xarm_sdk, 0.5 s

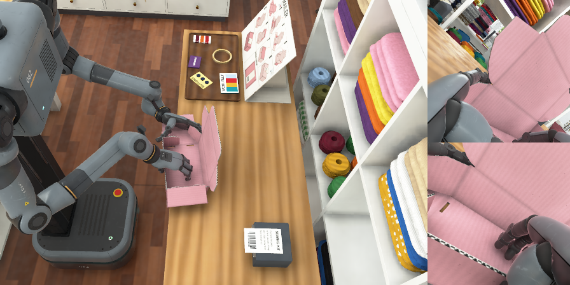R 468 -64 836, 6 0 -100, 100 -1 6, 72, tips 17 1 124, 28 93 125, 6 86 124, -17 93 121. L 489 38 870, 14 -99 -4, -99 -14 -2, 96, tips 20 38 106, 32 -130 106, 6 -131 107, -20 -131 104. Base. Camera 552 -704 1991, 4 55 -83, 100 1 5
right.set_servo_cartesian([467.6, -64.2, 836.4, 176.4, -0.2, 89.5])
right.set_gripper_position(635)
right.move_thumb(16.9, 1.4, 123.6)
right.move_index(27.8, 92.7, 124.9)
right.move_middle(5.6, 86.5, 124.4)
right.move_ring(-16.7, 92.8, 121.3)
left.set_servo_cartesian([489.4, 38.1, 870.4, -156.8, -87.6, -105.3])
left.set_gripper_position(850)
left.move_thumb(19.7, 37.5, 105.9)
left.move_index(31.8, -130.2, 106.4)
left.move_middle(5.6, -130.9, 107.0)
left.move_ring(-20.5, -130.7, 103.8)
base.move(0.0, 0.0, 0.0)

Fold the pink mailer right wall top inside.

right.set_servo_cartesian([468.1, -62.1, 828.4, 178.0, -0.3, 89.6])
right.set_gripper_position(683)
right.move_thumb(17.8, 1.5, 123.7)
right.move_index(27.5, 92.3, 124.9)
right.move_middle(5.6, 100.0, 125.8)
right.move_ring(-17.1, 93.0, 121.3)
left.set_servo_cartesian([491.3, 32.2, 860.9, -143.8, -87.8, -117.8])
left.move_thumb(13.5, 36.6, 105.9)
left.move_index(31.8, -129.3, 107.2)
left.move_middle(5.6, -131.0, 106.9)
left.move_ring(-20.1, -130.5, 104.0)
base.move(0.0, 0.0, 0.1)
